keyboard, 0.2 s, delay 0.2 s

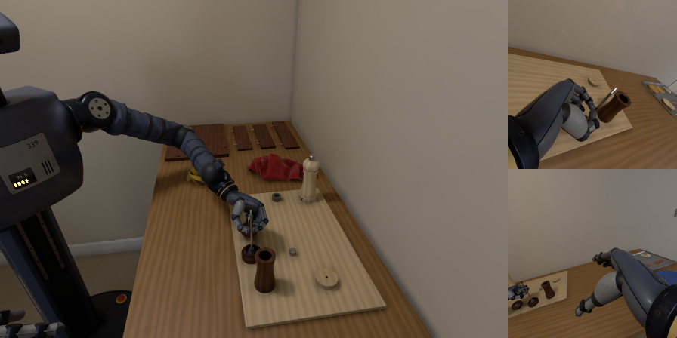R -280 366 228, 58 56 60, 81 -36 -46, 96, tips 15 -12 123, 21 106 124, 4 106 125, -13 107 122, -28 104 102. L -7 579 614, 7 48 -87, -99 -4 -10, 0, tips 17 -36 107, 20 -51 108, 7 -44 65, -10 -43 57, -22 -42 52. Base. Camera 1537, 0 52 85, 100 1 0

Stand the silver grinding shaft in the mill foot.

L> z3 thumb 0 3 0 index -1 -5 0 ring 0 0 1 little 0 0 1
